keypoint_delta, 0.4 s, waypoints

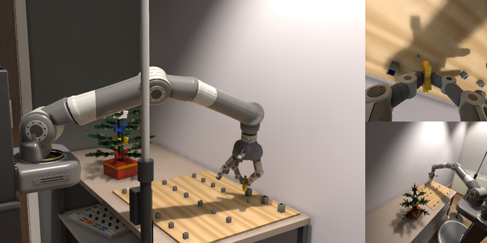R 254 569 1586, 0 98 20, -87 -10 48, 3, tips 0 -14 175, 30 102 173, 0 13 177, -30 96 175. Base. Camera 1436, 0 21 98, 100 -1 0

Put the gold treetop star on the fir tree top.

R460472525501499499511499499t500518491i500494502m500470484r500499500 B500500500
